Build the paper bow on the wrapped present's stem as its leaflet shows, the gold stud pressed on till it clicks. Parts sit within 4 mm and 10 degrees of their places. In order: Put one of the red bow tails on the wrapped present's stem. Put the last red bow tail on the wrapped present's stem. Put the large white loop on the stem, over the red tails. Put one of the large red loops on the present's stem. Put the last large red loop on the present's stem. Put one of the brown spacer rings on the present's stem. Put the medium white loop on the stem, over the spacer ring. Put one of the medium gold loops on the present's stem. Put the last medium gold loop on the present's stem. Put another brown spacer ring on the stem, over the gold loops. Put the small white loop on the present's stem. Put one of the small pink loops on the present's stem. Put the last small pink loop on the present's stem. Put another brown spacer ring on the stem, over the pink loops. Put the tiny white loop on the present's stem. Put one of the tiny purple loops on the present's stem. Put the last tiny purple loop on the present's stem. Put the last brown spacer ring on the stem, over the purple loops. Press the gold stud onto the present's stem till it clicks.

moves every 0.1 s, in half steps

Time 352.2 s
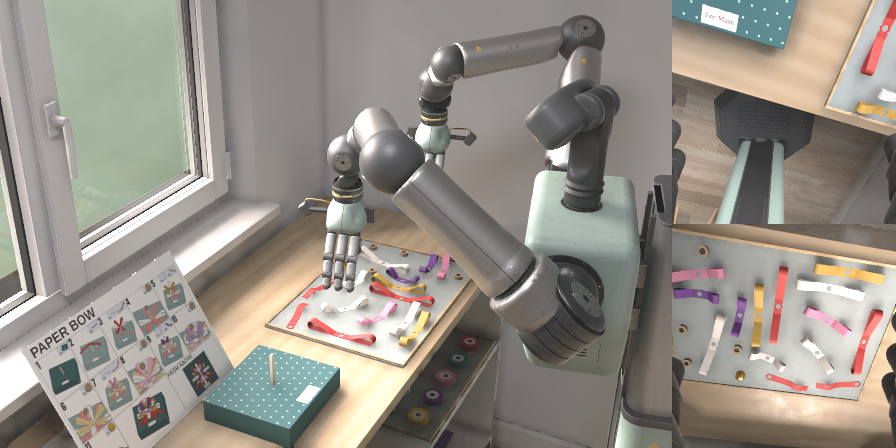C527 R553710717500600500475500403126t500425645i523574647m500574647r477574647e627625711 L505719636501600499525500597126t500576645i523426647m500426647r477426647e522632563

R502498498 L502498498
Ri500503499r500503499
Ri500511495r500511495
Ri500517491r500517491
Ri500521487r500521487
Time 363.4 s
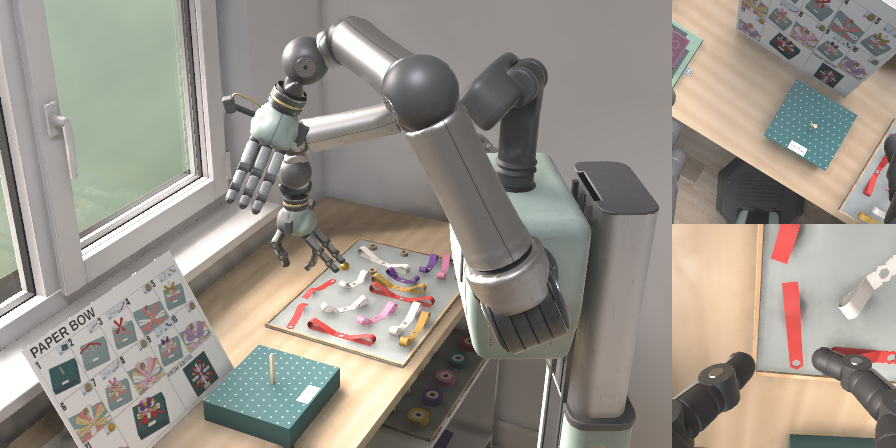C527 R474760713500600500596500472036t500472645i523603629m500526647r477603629e544670724 L462657597457590499499501600126t500576645i523426647m500426647r477426647e529595531

hold
hold
R502500498 L492498481500496500500e506498499
R502504498 L477498458500490500500e509494493
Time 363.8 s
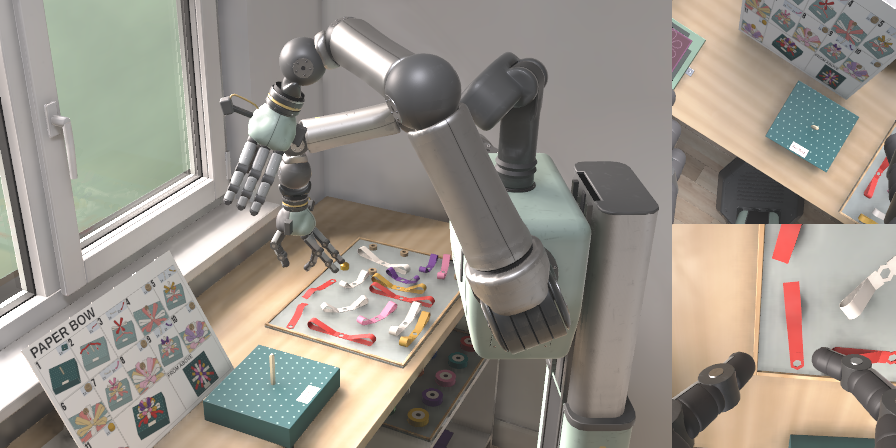C527 R474761713500600500596500472036t500472645i523603629m500526647r477603629e544670724 L460657595458591498497501600126t500576645i523426647m500426647r477426647e530594530

R502508496 L460498428500482500500e502498482
R499514494 L447498401500476500500e491502469
R497522494 L440500378500470500500e486506459
R498526496500498500500 L439498360500466502500
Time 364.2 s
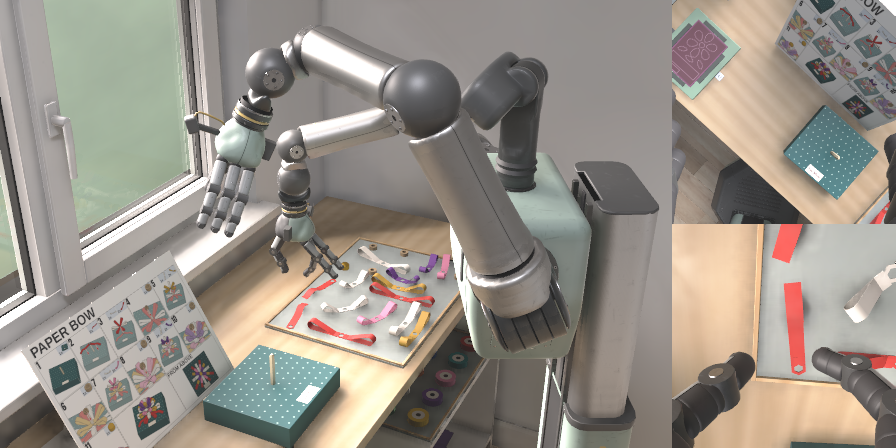C527 R473765712500600500596500472036t500472645i523603629m500526647r477603629e543670723 L448657572459591490477500597126t500576645i523426647m500426647r477426647e529594523

R498526496 L450498355500466502500
R500526496 L460498353500466500500
R500522496500500500500 L471498362500468500500
R500518496 L481498379498472500500
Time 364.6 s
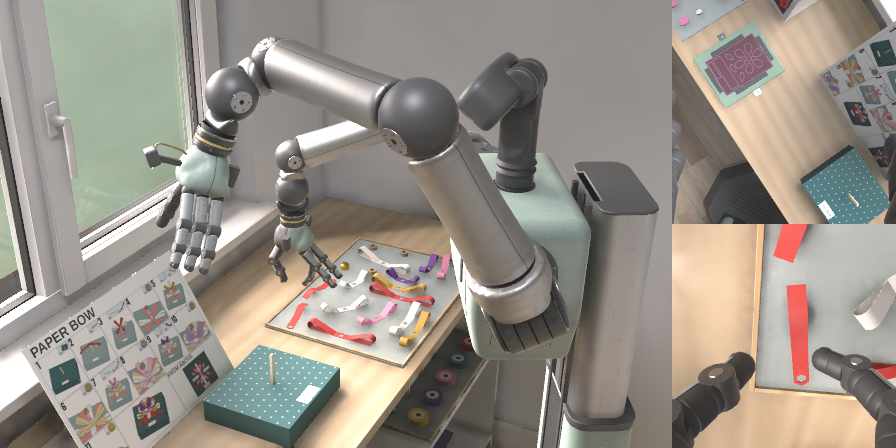C527 R473771712501600500596499473036t500472645i523603629m500526647r477603629e540671723 L440657541462591481454500589126t500576645i523426647m500426647r477426647e527596511

R500512496 L490498409498480500500
R500506498 L498498442498486500500
L501498472
hold
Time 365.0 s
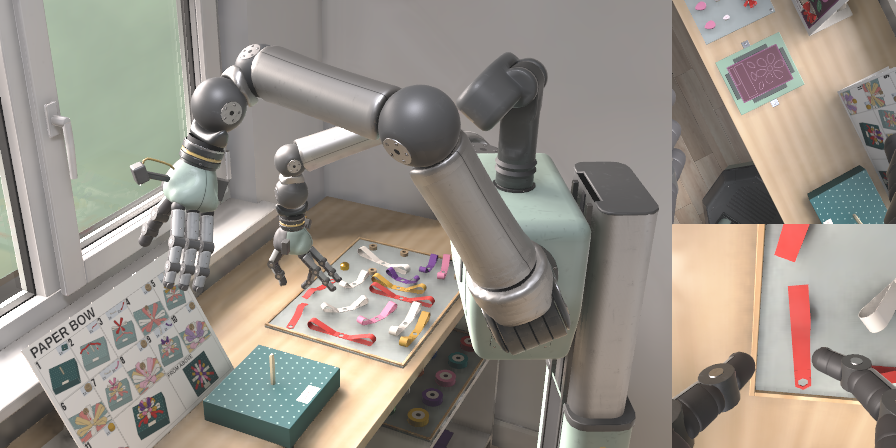C527 R472772712501600500596499473036t500472645i523603629m500526647r477603629e540672722 L438657531464591477447501585126t500576645i523426647m500426647r477426647e527597506

hold
hold
R506504497t500501501m500498500
R512514497t500504501m500495500
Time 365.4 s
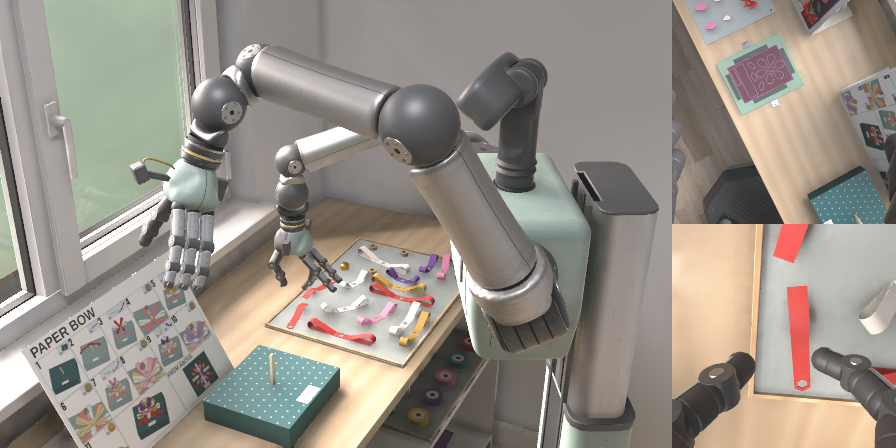C527 R473773712501600500596499473036t500472645i523603629m500526647r477603629e540672723 L438657531464590477447501585126t500576645i523426647m500426647r477426647e527597506

R518528498t500505500
R520542500t500502499i500499501m500498499r500499501
R518550500t500507498i500498502m500490497r500498502
R512550499502498500500t500502500i500499500m500499500r500499500
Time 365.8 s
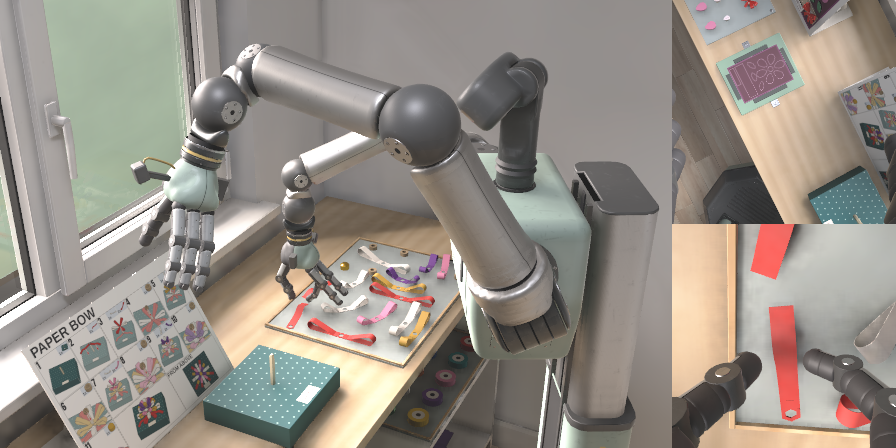C527 R476782712501600499596499473026t500476644i523603629m500520646r477603629e540674723 L438657531464590477447501585126t500576645i523426647m500426647r477426647e527597506

R506536497t500503499m500495499
R502522498500500500500t500500501i500501499m500503502r500501499
R502508498i500502498m500503501r500502498
Rm500503501
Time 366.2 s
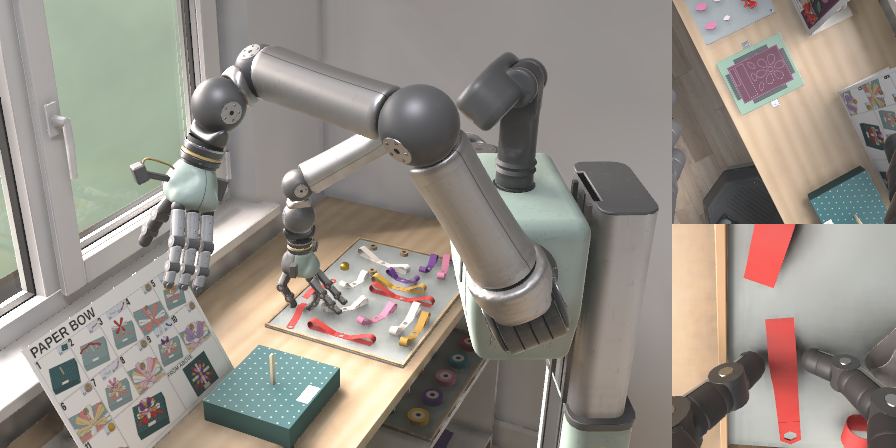C527 R477788712501600500596499474023t500479645i523600632m500519647r477600632e538676722 L438657531464591477447501585126t500576645i523426647m500426647r477426647e527597506

Ri500504496r500504496
Rt500499500i500504496r500504496
Rt500502500i500503497m500498500r500503497
Rt500505500i500503497m500495500r500503497
Rm500495500
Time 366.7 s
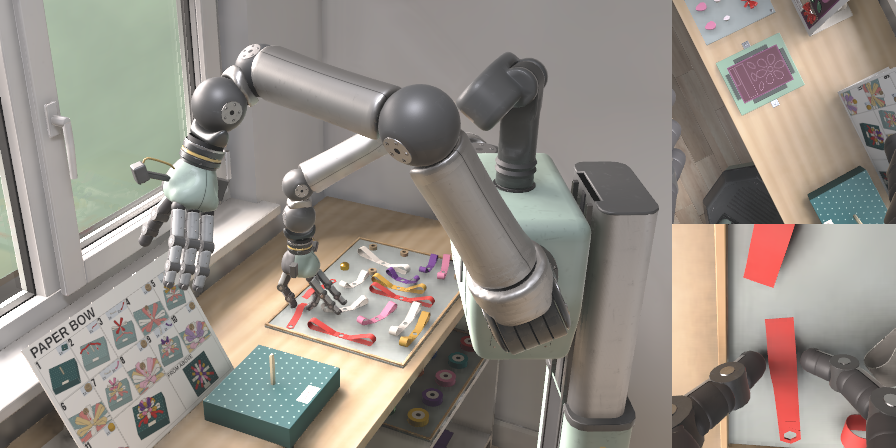C527 R477788712501600500596499474020t500480645i523599633m500517647r477599633e539676722 L438657531464591477447501585126t500576645i523426647m500426647r477426647e527597506

Rt500505500m500495500
Rt500505500m500495500
Rt500503500m500498500
Rt500503499i500503497m500495498r500503497
Rt500503498i500501499r500501499
R504498498t500505498i500499500m500494498r500499500
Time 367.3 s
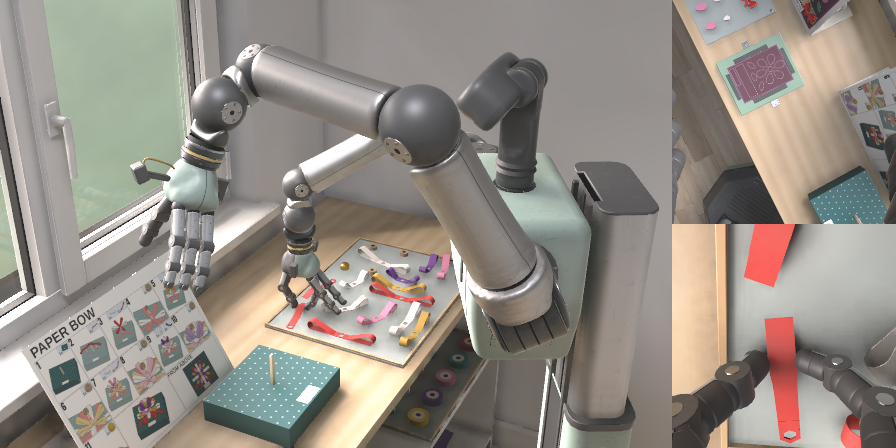C527 R477788711501600500596499474015t500482646i523598633m500514647r477598633e539676722 L438657531464590477447501585126t500576645i523426647m500426647r477426647e527597506

R504486498
R499468494
R487450475500504500500i500502498r500502498
R475438450500514500500
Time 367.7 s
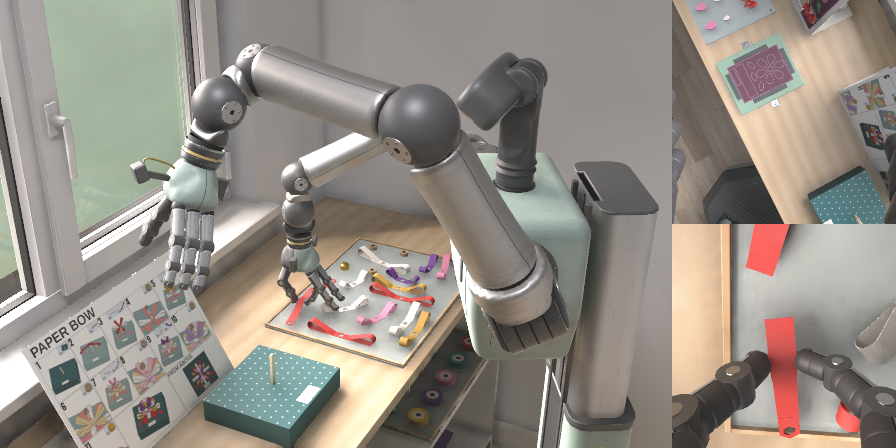C527 R476784711501600500596499473014t500483645i523593637m500515647r477593637e539675722 L438657531464590477447501585126t500576645i523426647m500426647r477426647e527597506

R461438422500536500500e456480485 Le494502505
R457446402500562498500e441480476 Le502498504
R461456398500576498500e439488474 L502500496
R465460397498584498500e438492466
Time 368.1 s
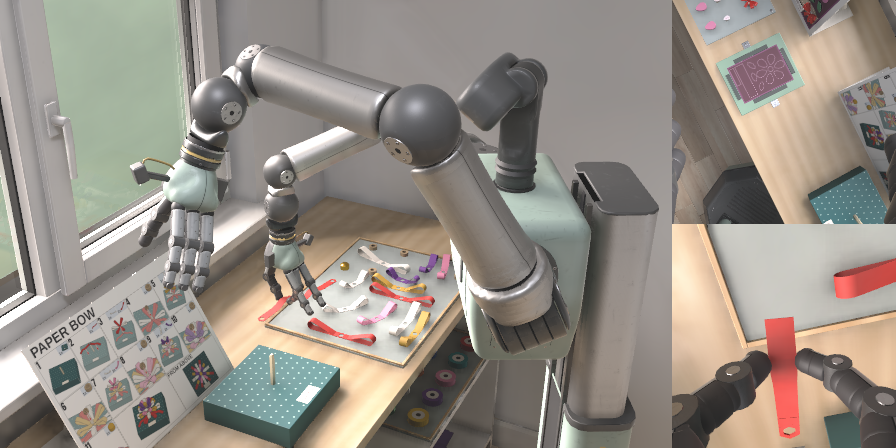C527 R468772693501600500582499443014t500483645i523592638m500515647r477592638e529671718 L438657531464591477447501585126t500576645i523426647m500426647r477426647e527597507

R471462397498588498500e438484464
R474464392498590498500e435474461
R480466392500590498500e435470455
R486468391500588498500e436466451
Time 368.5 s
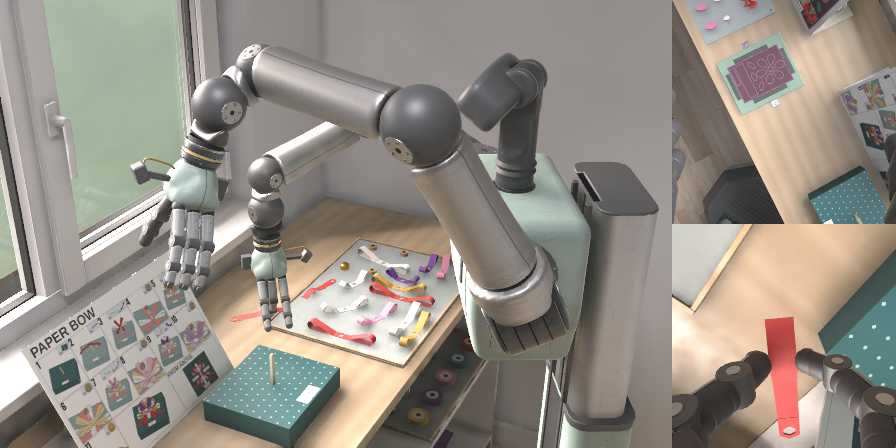C527 R461763668500600499521499402014t500483645i523592638m500515647r477592638e516666710 L438657531464590477447501585126t500576645i523426647m500426647r477426647e527597507

R490470388500588498500e438466446
R496470388498590498500e441468442
R504472389498588498500e445476440
R508472388500588498500e444474432
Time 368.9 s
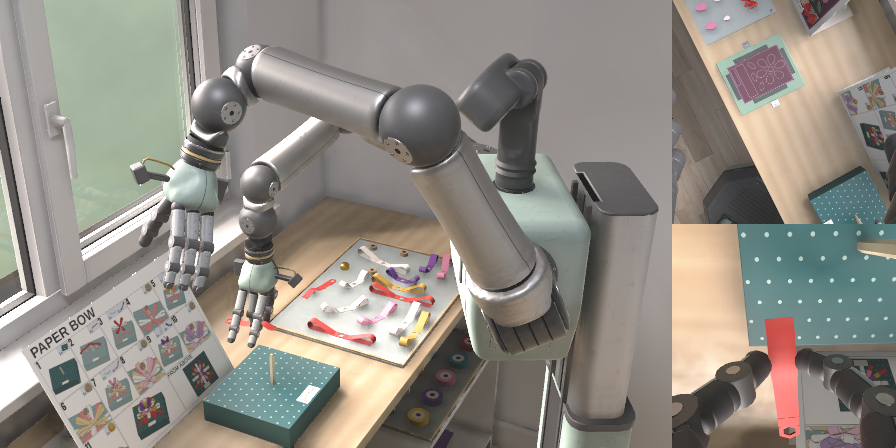C527 R459757644499600500456499410014t500483645i523592638m500515647r477592638e503659698 L438657531464591477447501585126t500576645i523426647m500426647r477426647e527597507

R514476388500588498500e448474429
R518476385498590498500e451474423
R524480389498588498500e458476424
R529482392500582498500e459488422
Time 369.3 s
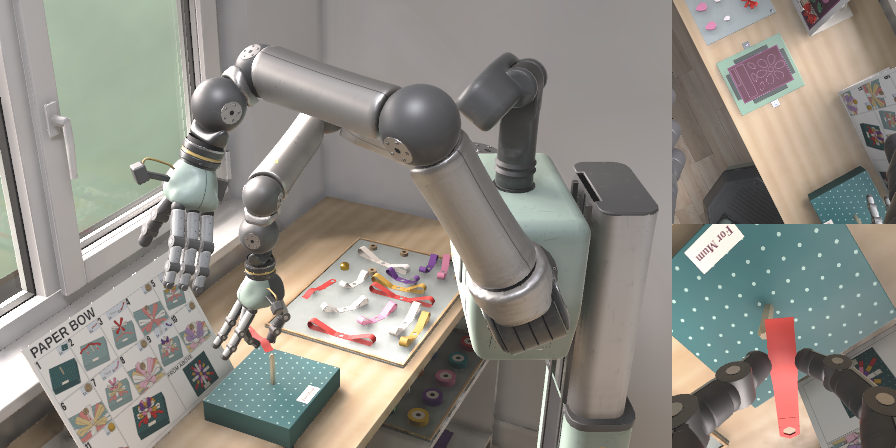C527 R462752620499600500410499456014t500483645i523592638m500515647r477592638e493653682 L438657530464590477447501585126t500576645i523426647m500426647r477426647e527596507

R531488398500566498500e461504422
R529496412500544498500e469508433
R522504439498522500500
R512508466498508500500
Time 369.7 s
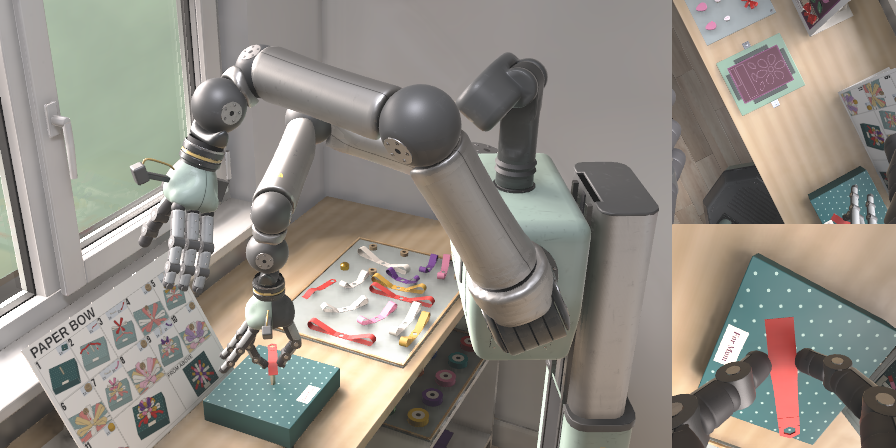C527 R468752601499600500401499490014t500483645i523592638m500515647r477592638e487654668 L438657530464591477447501585126t500576645i523426647m500426647r477426647e527596507

R508506485
hold
hold
hold
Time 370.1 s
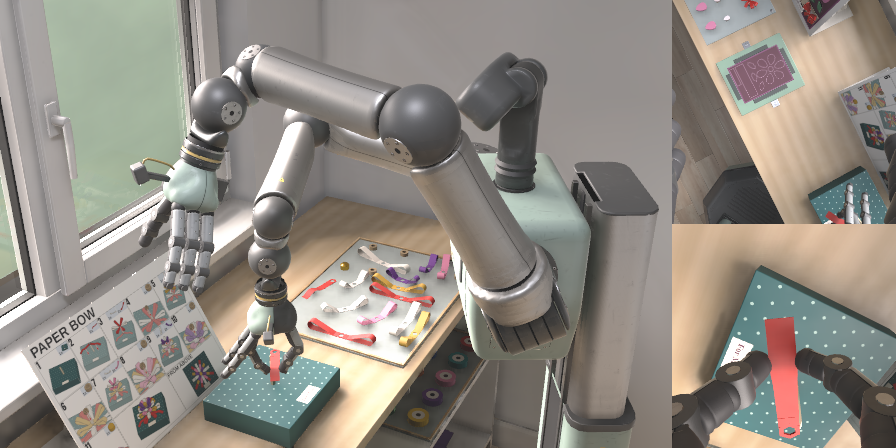C527 R469753599499600500400499491014t500483645i523592638m500515647r477592638e486655666 L438657530464591477447501585126t500576645i523426647m500426647r477426647e527596507

hold
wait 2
R500500502
hold
hold
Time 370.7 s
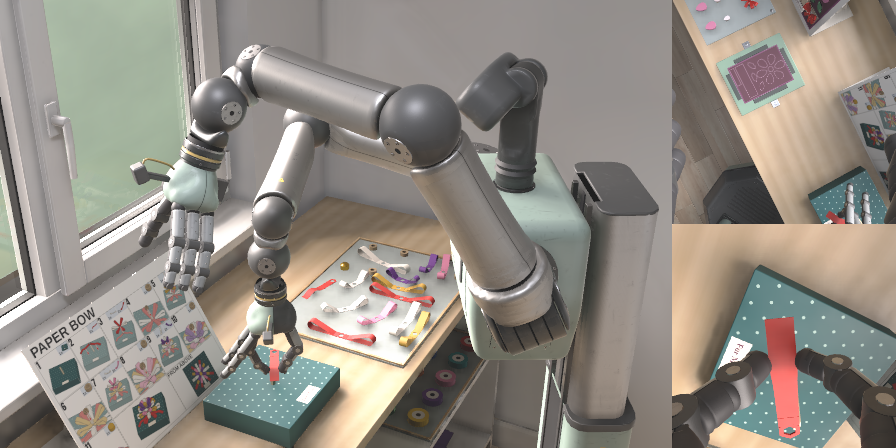C527 R469753599499600500400499491014t500483645i523592638m500515647r477592638e486655667 L438657530464591477447501585126t500576645i523426647m500426647r477426647e527596506

hold
R499500508506502503500e497506494
R496502517511502507500e495514494
R496510519511500507500m500493497e494528497
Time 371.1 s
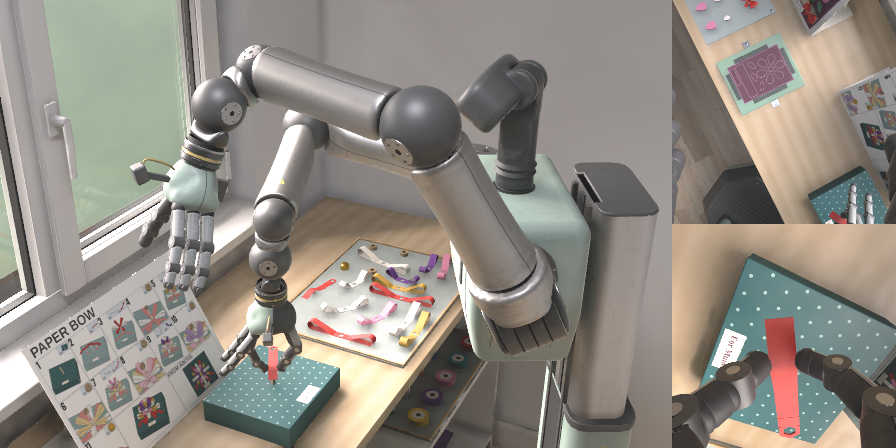C527 R468753602496600504400496491014t500483645i523592638m500515647r477592638e485656666 L438657530464591477447501585126t500576645i523426647m500426647r477426647e527597507

R498514516509500507500e492538499
R499510510507500505500e494530499
R500502504e498510496
hold
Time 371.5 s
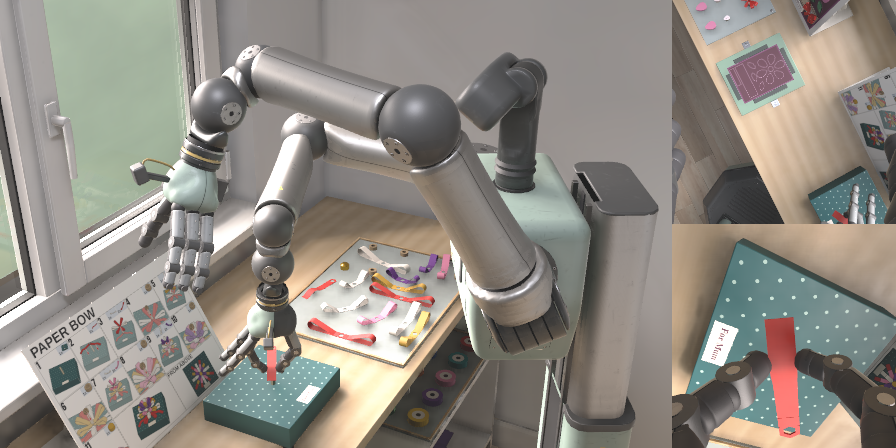C527 R467755603493599508401494491014t500483645i523592638m500514647r477592638e485661666 L438657530464591477447501585126t500576645i523426647m500426647r477426647e527597506

hold
hold
hold
R502504500500500498500
R502508500e499494492
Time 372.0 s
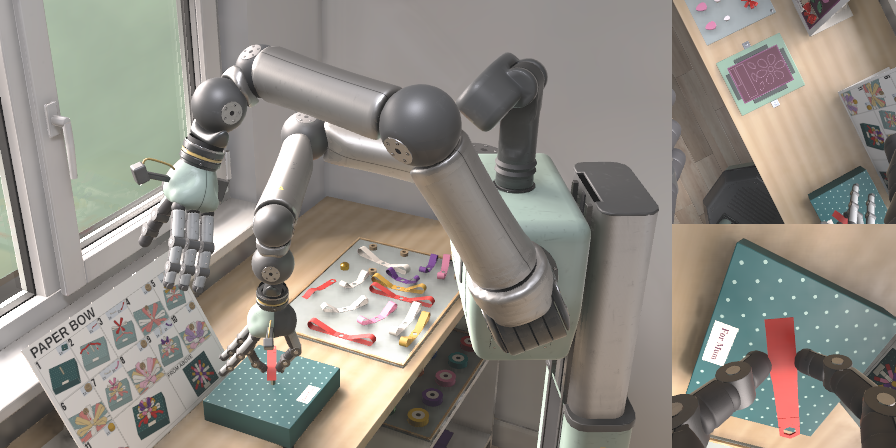C527 R467755603493599508401494491014t500483645i523592638m500514647r477592638e484661666 L438657530464591477447501585126t500576645i523426647m500426647r477426647e527597507

R502510500500500498500e499488490
R502506498500500498500e499490490
R502508498e499492490
R502512500e499494492
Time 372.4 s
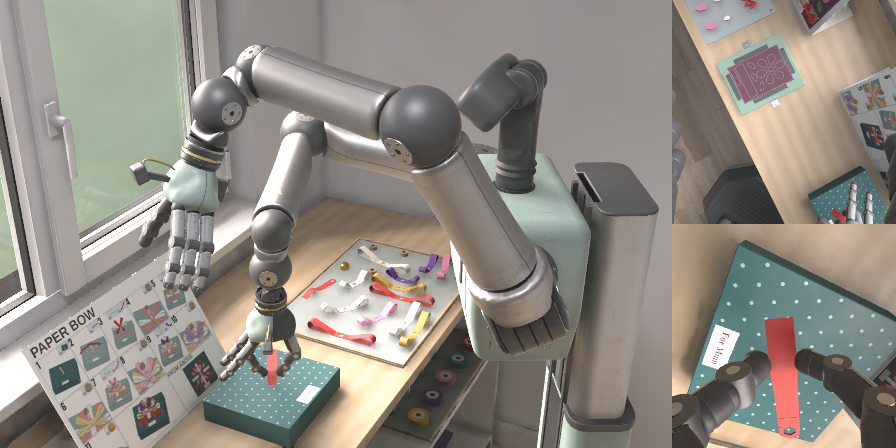C527 R467757603495600508400496491014t500483645i523592638m500514647r477592638e484659664 L438657530464591477447501585126t500576645i523426647m500426647r477426647e527597507

R502512500e497502494
R502512500e497504494
R502512500
R502508500
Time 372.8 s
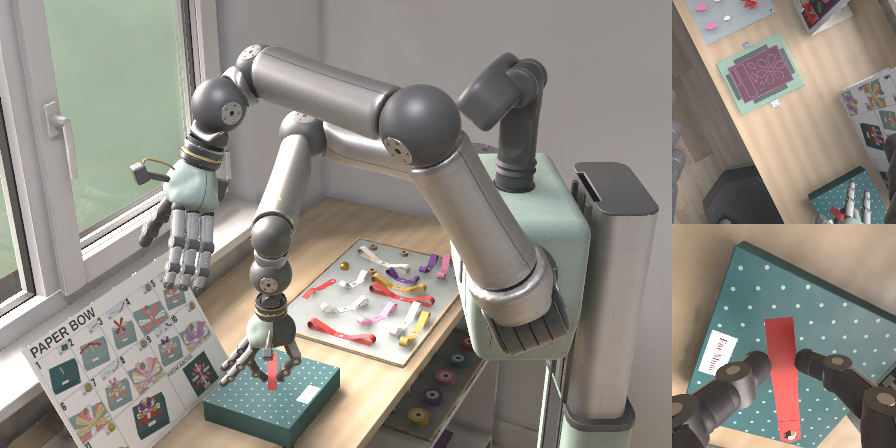C527 R467761603495600508400496491014t500483645i523592638m500514647r477592638e484659663 L438657530464591477447501585126t500576645i523426647m500426647r477426647e527597507

R502504500
hold
hold
hold
Rt500502500i500502498m500497499r500502498
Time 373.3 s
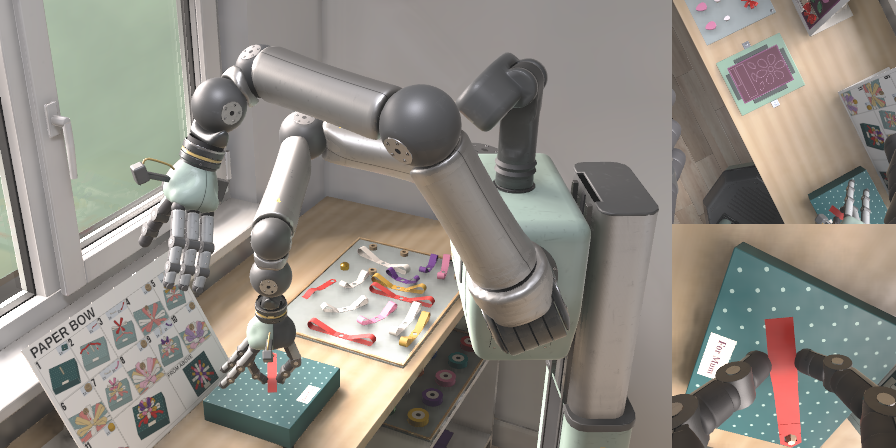C527 R467762603495600508400496491014t500483645i523592638m500514647r477592638e484660663 L438657530464591477447501585126t500576645i523426647m500426647r477426647e527597507

Rt500500499i500501500m500499500r500501500
Rt500499500m500501500
hold
Rt500499500i500501500m500501500r500501500
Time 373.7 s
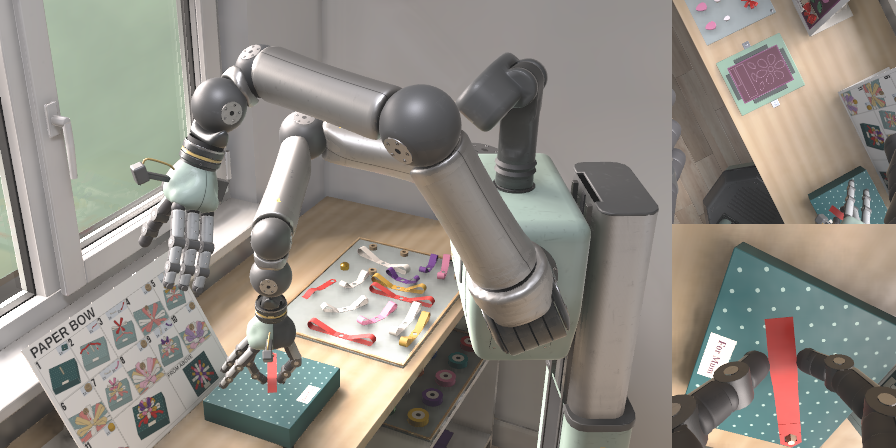C527 R467762603495600508400496491017t500481645i523592638m500516647r477592638e484660663 L438657530464591477447501585126t500576645i523426647m500426647r477426647e527597507

Rt500498500i500498501m500501500r500498501
Ri500499501m500502500r500499501
Ri500501500r500501500
Ri500506495r500506495
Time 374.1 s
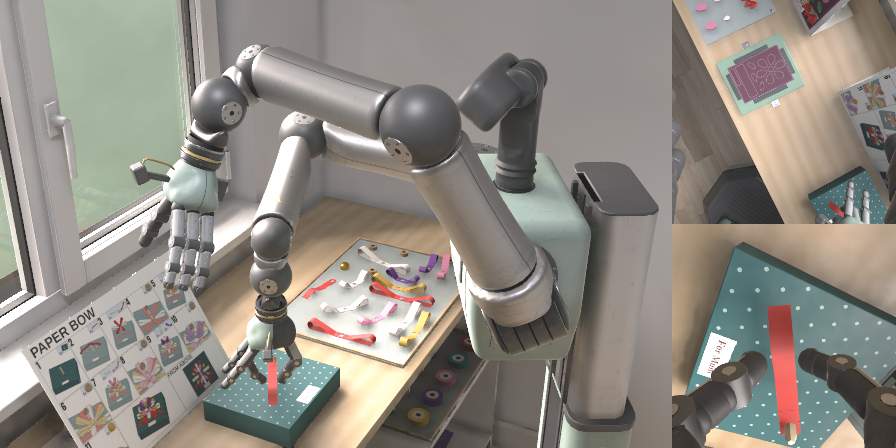C527 R467762603495600508400496491020t500480645i523590640m500517647r477590640e484660663 L438657530464591477447501585126t500576645i523426647m500426647r477426647e527597507

Ri500509493r500509493
hold
hold
R503488508t500504500i500508493m500496500r500508493
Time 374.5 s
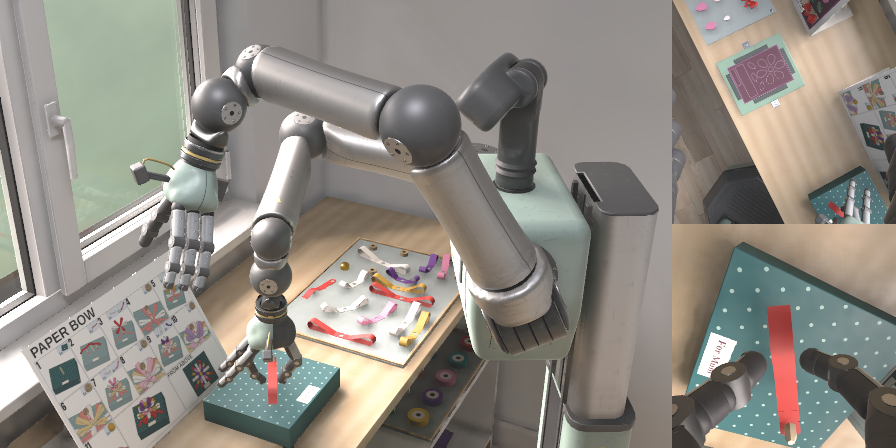C527 R467761603495600508400496491021t500480645i523596635m500518647r477596635e484660663 L438657530464591477447501585126t500576645i523426647m500426647r477426647e527597507

R500478520498500500500t500505500i500507494m500494500r500507494
R498476536494500501500t500505500
R497482551492500501500t500502500m500497499
R496488559492500501500t500503499i500501499m500495498r500501499
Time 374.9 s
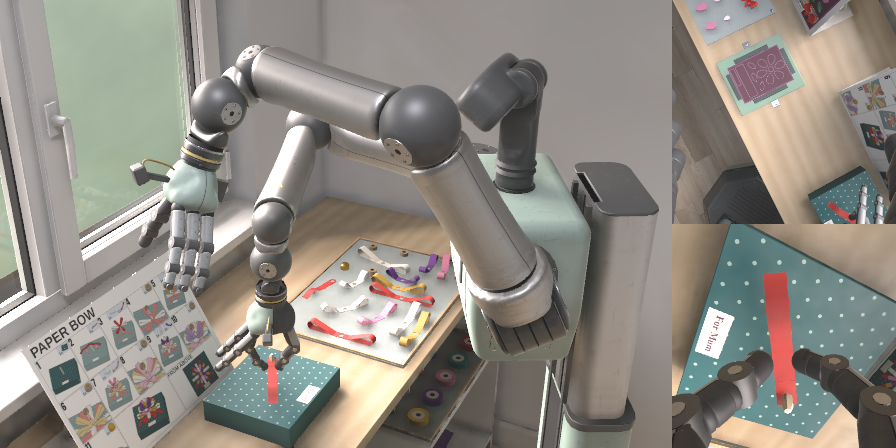C527 R466757610495600504400495491011t500484645i523601631m500513647r477601631e488658673 L438657530464591477447501585126t500576645i523426647m500426647r477426647e527597507

R496494559492500501500t500501500i500502498m500499500r500502498
R498502555494500501500t500502500m500501500e530502557
R499510544i500503497m500502501r500503497e522500540
R499520526
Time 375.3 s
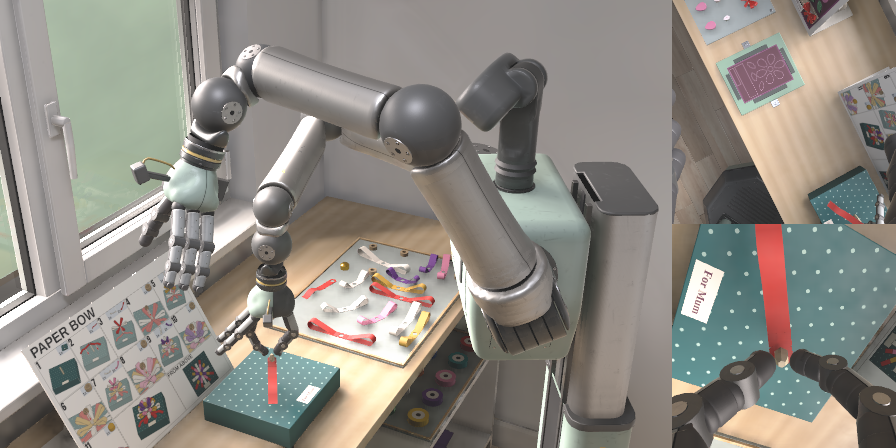C527 R465758622495600500401495491009t500486645i523600631m500512646r477600631e494658685 L438657531464591477447501585126t500576645i523426647m500426647r477426647e527597507

R499526508500500500500i500503497r500503497
R500530502i500504497
R502532500
R502542500i500502498
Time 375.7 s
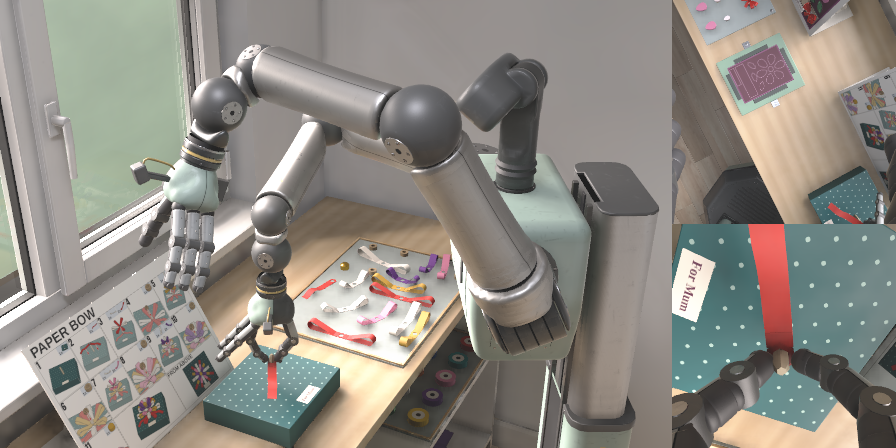C527 R465763623495600500401495491010t500485645i523602630m500512647r477600631e494662686 L438657530464591477447501585126t500576645i523426647m500426647r477426647e527597507

R500550500
R500546500
R502534498t500502500
R502518498
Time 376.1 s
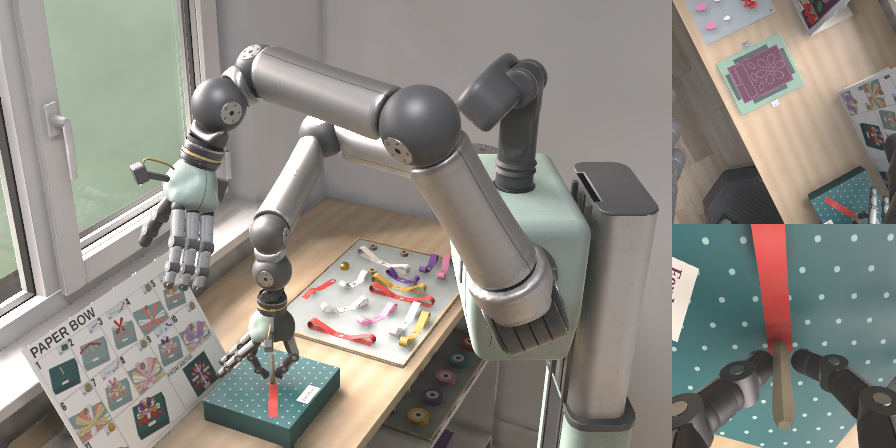C527 R465773623495600500401495491010t500485645i523603629m500512647r477600631e492668685 L438657531464591477447501585126t500576645i523426647m500426647r477426647e527597507

hold
Rt500502499
Rt500503499
R500500500t500501499m500501500
R500502500t500497499m500505500
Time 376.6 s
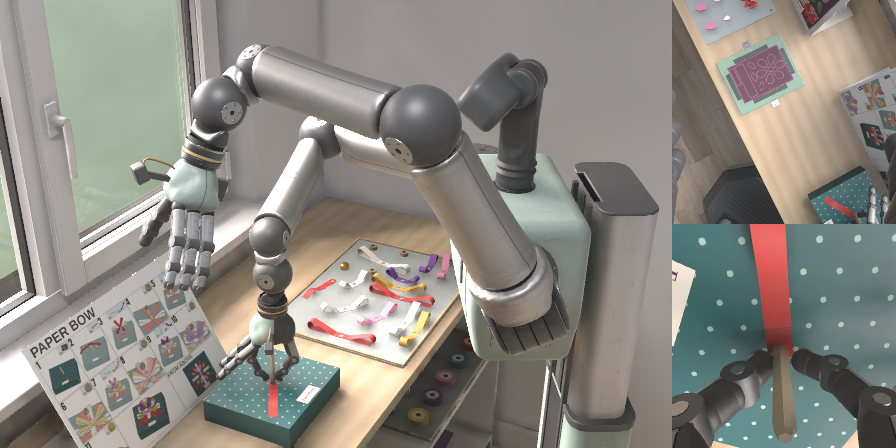C527 R465775623495600500401495491010t500485645i523603629m500513647r477600631e492668684 L438657530464591477447501585126t500576645i523426647m500426647r477426647e527597507

R500504500t500493499m500508500
Rt500492499
hold
R504486498t500497500
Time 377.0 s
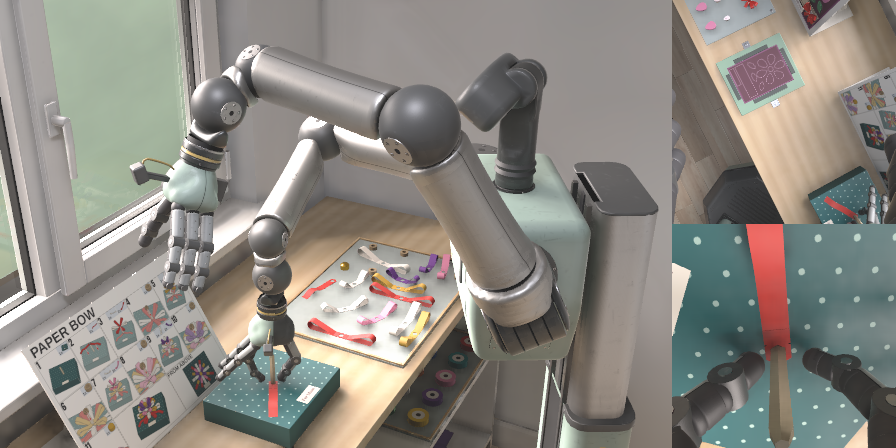C527 R465775623495600500401495491025t500478644i523603629m500520647r477600631e492669684 L438657530464591477447501585126t500576645i523426647m500426647r477426647e527597507

R502470504e505480506
R497460526t500500501e514472521 Le498498502
R490456555e528472539
R485466586e545480560
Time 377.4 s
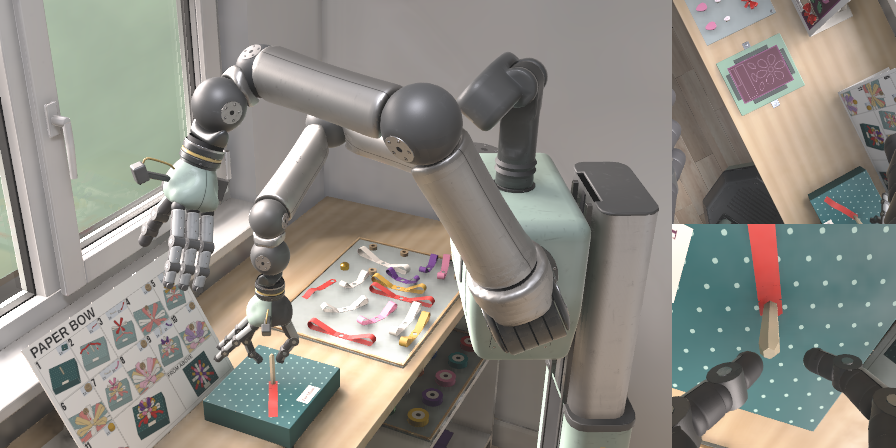C527 R463767632495600500401495491026t500477645i523603629m500520647r477600631e496664689 L438657530464591477447501585126t500576645i523426647m500426647r477426647e528596507

R482482611e556490568
R485492618500504500500e557496562
R489496620502510500500
R495498623504520500500
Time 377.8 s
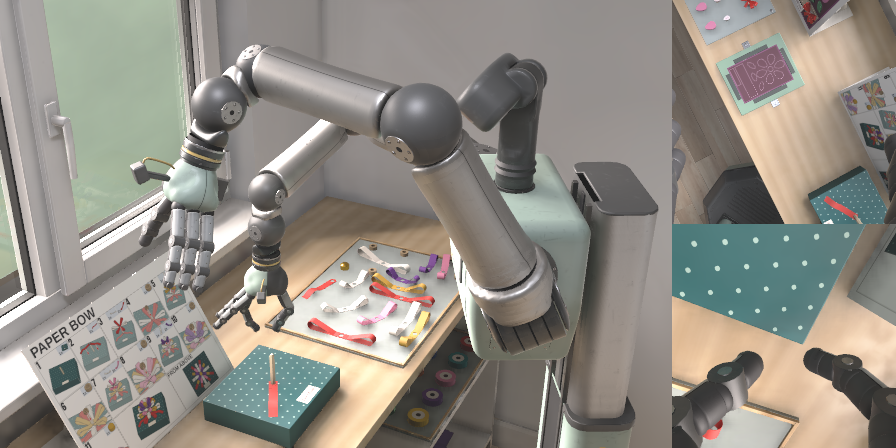C527 R460766658495600500400495496025t500477645i523603629m500520647r477600631e509662704 L438657531464590477447501585126t500576645i523426647m500426647r477426647e528597507

R503502620506530499500
R509504622506536497500e548506537
R513506619506536497500e543502529
R521508618508536497500
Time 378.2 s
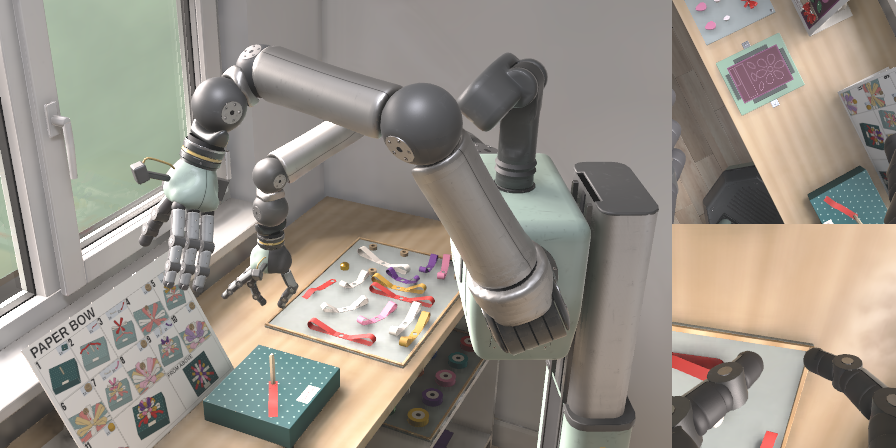C527 R462767685498600505403497523025t500477645i523603629m500520647r477600631e521664713 L438657531464591477447501585126t500576645i523426647m500426647r477426647e528596507

R529510616508534497500
R535512615506536497500
R542514610506536495500
R548516605506534495500e538512518
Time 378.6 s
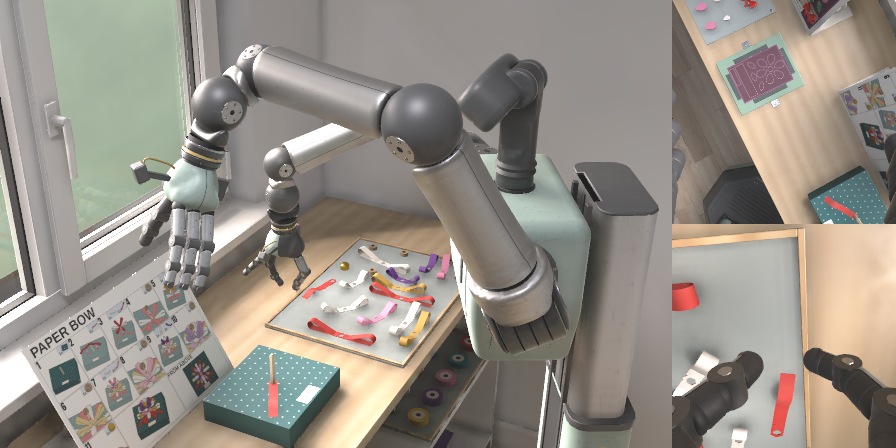C527 R470770710503600509412498548025t500477645i523603629m500520647r477600631e532668719 L438657531464590477447501585126t500576645i523426647m500426647r477426647e528597507

R551520601504532498500e540510516
R552524589504526498500
R548524573504520498500
R533520547
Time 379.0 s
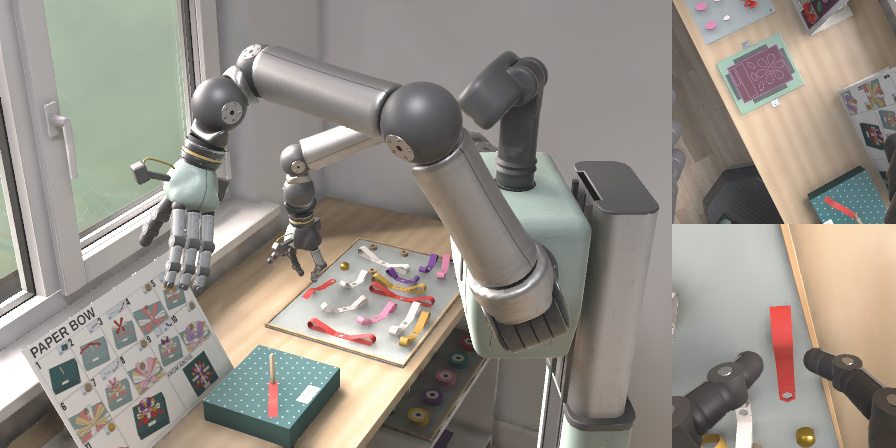C527 R480776729507599510422499563025t500477645i523603629m500520647r477600631e541670723 L438657531464590477447501585126t500576645i523426647m500426647r477426647e527596506

R518516522502504500500
R509510509
hold
hold
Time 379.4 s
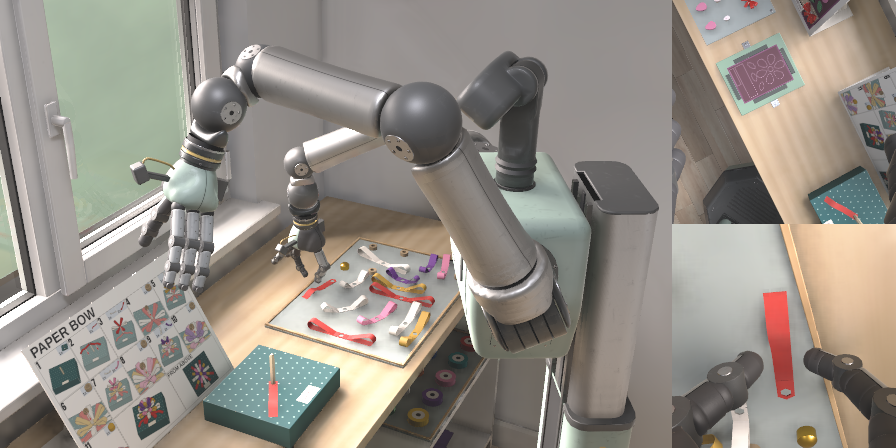C527 R482778731507599510423499563025t500477645i523603629m500520647r477600631e542671723 L438657531464591477447501585126t500576645i523426647m500426647r477426647e527596506

hold
hold
hold
R502496496
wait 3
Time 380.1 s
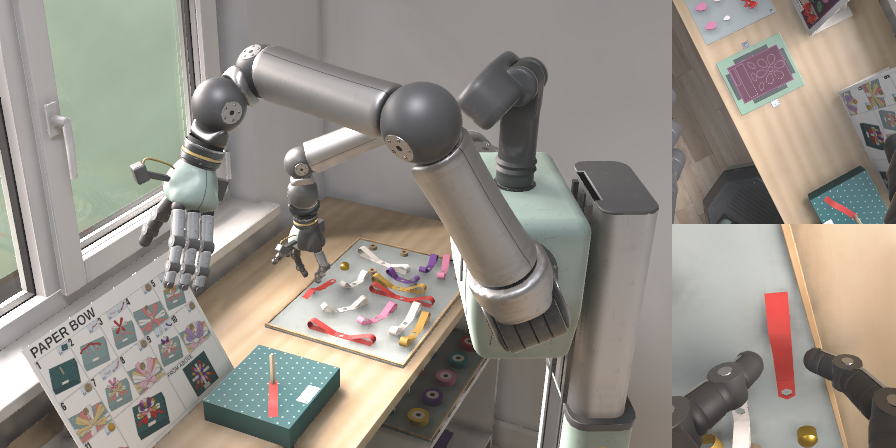C527 R482778731507599510423499563025t500477645i523603629m500520647r477600631e542671723 L438657531464591477447501585126t500576645i523426647m500426647r477426647e527596507

R503508494
R505520491500498500500
R505526493e492518497
R504524498e494520497
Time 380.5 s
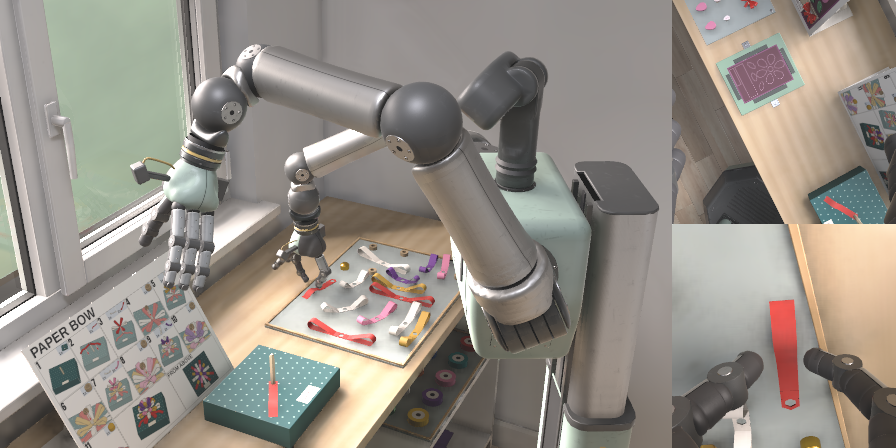C527 R482782729507599510422499563025t500477645i523603629m500520647r477600631e541673723 L438657531464590477447501585126t500576645i523426647m500426647r477426647e528597507

R504520498
R504514496
R506510495
R506506495
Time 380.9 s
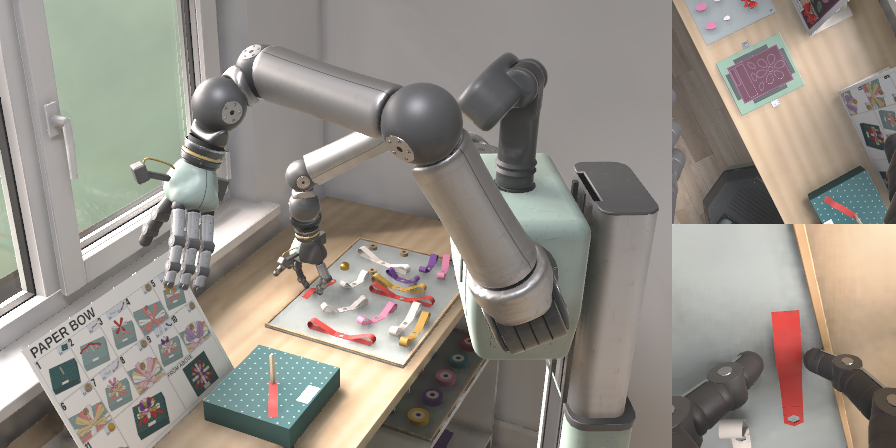C527 R482786729507599510422499563025t500477645i523603629m500520647r477600631e541675723 L438657531464590477447501585126t500576645i523426647m500426647r477426647e528597507

R506506495
R504504496
hold
R502498498
hold
Rt500501500
Rt500502500m500498500r500502498
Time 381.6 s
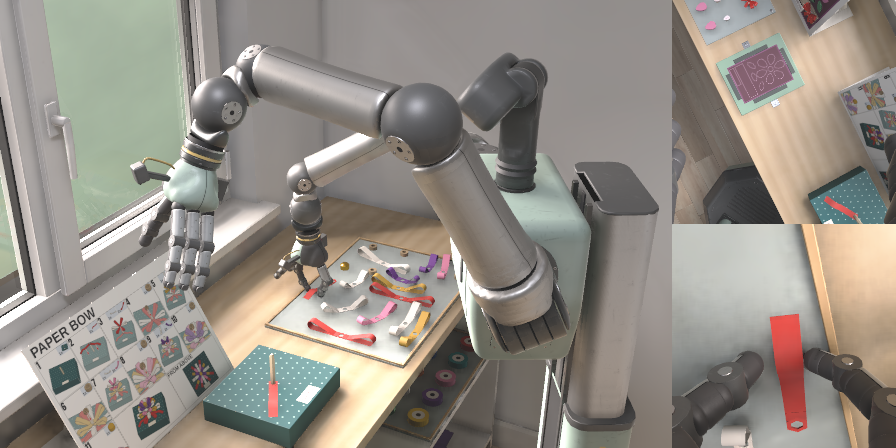C527 R483787729507599510422499563025t500478645i523603629m500520647r477600631e541675723 L438657531464590477447501585126t500576645i523426647m500426647r477426647e528597507

Rt500506500m500494500
hold
Rt500506500m500494500r500503497
Rt500506500m500494500
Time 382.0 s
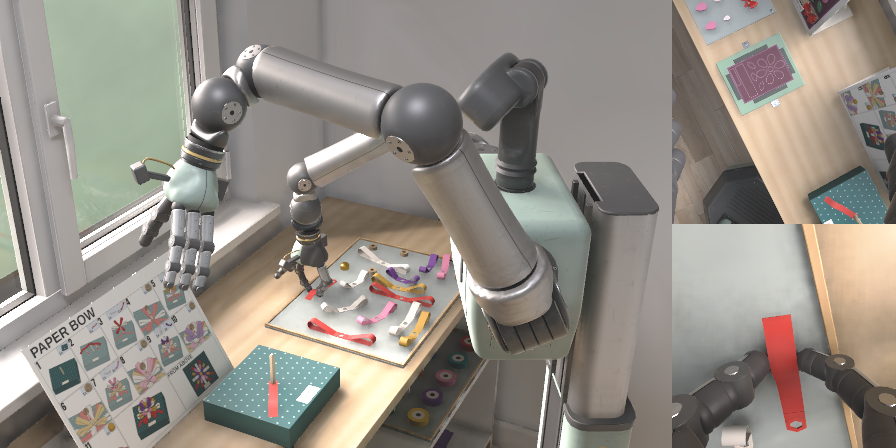C527 R483787729507599510422499563016t500482646i523603629m500515647r477599632e541675723 L438657531464590477447501585126t500576645i523426647m500426647r477426647e528597507

Rt500503499m500496498r500503497
Rt500503498i500496504m500494497r500501499
R502486498i500494505r500499500
R499468494i500494505m500495498r500499501
